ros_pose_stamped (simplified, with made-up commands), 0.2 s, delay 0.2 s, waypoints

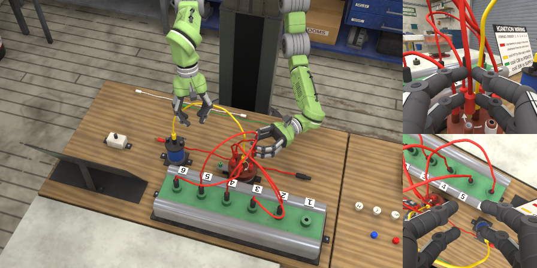R 734 8 1221, 23 14 -96, 49 -87 -1, 25, tips 19 -21 147, 18 21 147, -18 21 147, -18 -20 147. L 615 186 978, 76 -64 0, -64 -76 1, 2, tips 19 8 145, 18 -10 146, -18 -12 146, -18 13 146. Base. Camera 1538 307 2252, -58 -20 -79, -30 95 -2
right_pose: {position: {x: 0.7338, y: 0.0083, z: 1.2211}, orientation: {x: -0.959, y: -0.248, z: -0.128, w: 0.040}}
right_gripper: {position: 0.0254}
right_thumb: {thumb_x: 0.0188, thumb_y: -0.0208, thumb_z: 0.1468}
right_index: {index_x: 0.0184, index_y: 0.0206, index_z: 0.1465}
right_middle: {middle_x: -0.0184, middle_y: 0.0206, middle_z: 0.1467}
right_ring: {ring_x: -0.0184, ring_y: -0.0204, ring_z: 0.1466}
left_pose: {position: {x: 0.6147, y: 0.1857, z: 0.9777}, orientation: {x: 0.665, y: -0.241, z: 0.664, w: 0.244}}
left_gripper: {position: 0.0020}
left_thumb: {thumb_x: 0.0189, thumb_y: 0.0082, thumb_z: 0.1452}
left_index: {index_x: 0.0184, index_y: -0.0097, index_z: 0.1455}
left_middle: {middle_x: -0.0184, middle_y: -0.0115, middle_z: 0.1461}
left_ring: {ring_x: -0.0184, ring_y: 0.0131, ring_z: 0.1463}
base: {forward: 0.0000, left: 0.0000, turn_left: 0.000}

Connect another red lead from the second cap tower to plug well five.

right_pose: {position: {x: 0.7347, y: 0.0092, z: 1.2212}, orientation: {x: -0.959, y: -0.248, z: -0.131, w: 0.041}}
right_gripper: {position: 0.0253}
right_thumb: {thumb_x: 0.0188, thumb_y: -0.0206, thumb_z: 0.1468}
right_index: {index_x: 0.0184, index_y: 0.0222, index_z: 0.1465}
right_middle: {middle_x: -0.0184, middle_y: 0.0200, middle_z: 0.1468}
right_ring: {ring_x: -0.0184, ring_y: -0.0198, ring_z: 0.1466}
left_pose: {position: {x: 0.6145, y: 0.1864, z: 0.9660}, orientation: {x: 0.661, y: -0.243, z: 0.668, w: 0.242}}
left_gripper: {position: 0.0000}
left_thumb: {thumb_x: 0.0187, thumb_y: -0.0114, thumb_z: 0.1344}
left_index: {index_x: 0.0184, index_y: 0.0196, index_z: 0.1282}
left_middle: {middle_x: -0.0184, middle_y: 0.0195, middle_z: 0.1281}
left_ring: {ring_x: -0.0184, ring_y: -0.0190, ring_z: 0.1283}
base: {forward: 0.0001, left: 0.0005, turn_left: 0.000}
